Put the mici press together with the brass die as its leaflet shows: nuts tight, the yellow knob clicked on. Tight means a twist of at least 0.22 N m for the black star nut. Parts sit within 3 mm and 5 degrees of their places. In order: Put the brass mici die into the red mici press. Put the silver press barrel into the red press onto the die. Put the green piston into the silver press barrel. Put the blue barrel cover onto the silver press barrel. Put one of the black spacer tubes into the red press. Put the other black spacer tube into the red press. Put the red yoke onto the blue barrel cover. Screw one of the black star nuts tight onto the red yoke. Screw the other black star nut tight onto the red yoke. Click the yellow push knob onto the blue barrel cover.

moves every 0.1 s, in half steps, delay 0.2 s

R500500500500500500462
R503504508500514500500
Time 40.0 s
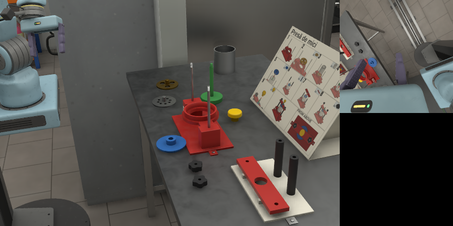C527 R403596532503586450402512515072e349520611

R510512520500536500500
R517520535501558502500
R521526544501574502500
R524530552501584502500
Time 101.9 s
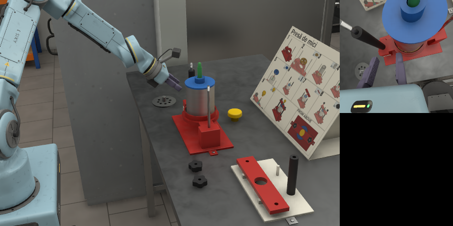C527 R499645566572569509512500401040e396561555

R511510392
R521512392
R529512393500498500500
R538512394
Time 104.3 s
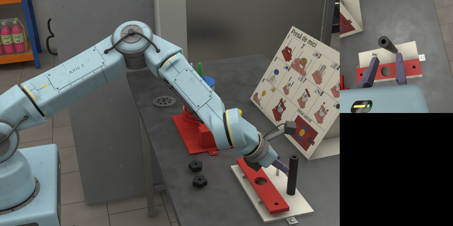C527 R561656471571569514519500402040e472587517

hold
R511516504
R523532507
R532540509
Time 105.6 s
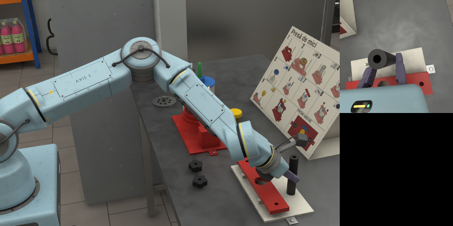C527 R569666474571569514519500402040e476597515

hold
hold
hold
hold
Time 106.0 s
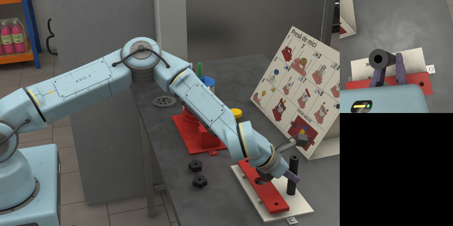C527 R569667474571569514519500402021e476597515

hold
R500478500
R500452500e491472502
R498428501e485458504
R497420502e483448500
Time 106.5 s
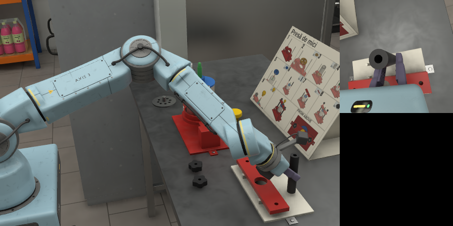C527 R569661474571569514519500402021e475594515

R493424508500498500500e480448503
R483442518500496500500
R471458535500494500500
R456464548500492500500
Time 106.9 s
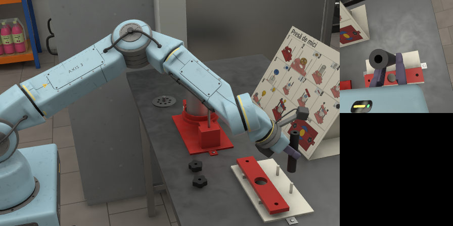C527 R568646476571569515521500402021e471584517

R446464561500488500500
R436460568498488501500e440446543
R429458569498488501500e433446543
R429458566500486500500e431444535
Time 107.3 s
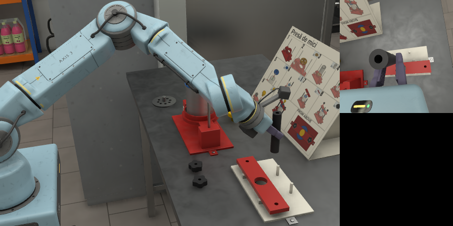C527 R556638489570569520528500404021e460572525

R428454564500486500500e428440527
R427454563500488500500e424442522
R429456566501488502500e423446521
R432458572500486503500
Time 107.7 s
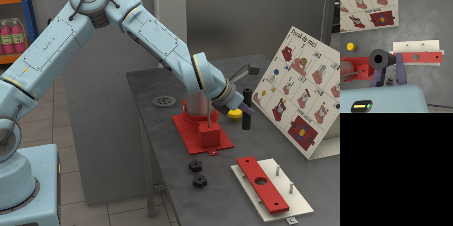C527 R540628503568568527537499407021e444560531

R438460577498486501500
R442464579500488500500
R446466578500488500500
R448468577500488500500e430478513
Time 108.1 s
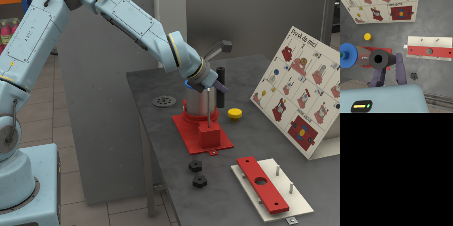C527 R526619519564569533546500411021e427550534

R463474558500490500500
R477486540
R488492521500496500500
R491494514
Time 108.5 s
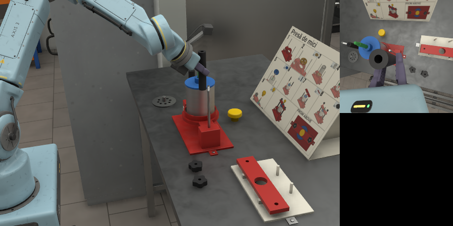C527 R518614532562569538552500415021e415546536

R498496507
R498498504
hold
R500500500
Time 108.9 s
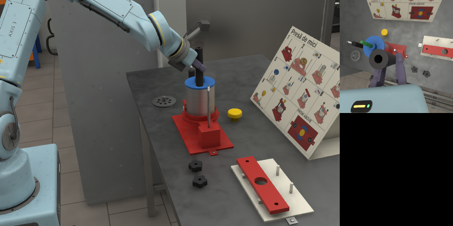C527 R517613534561569538553499416021e413546536

hold
hold
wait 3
R512500509
R523500517
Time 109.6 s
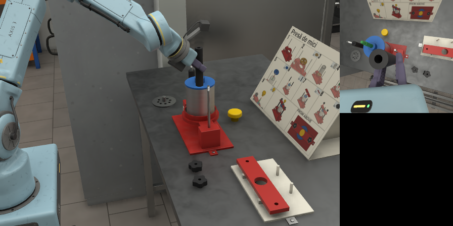C527 R517613534561569538553499415021e413546536

R530502520
R528502517
R518508511
R506512505
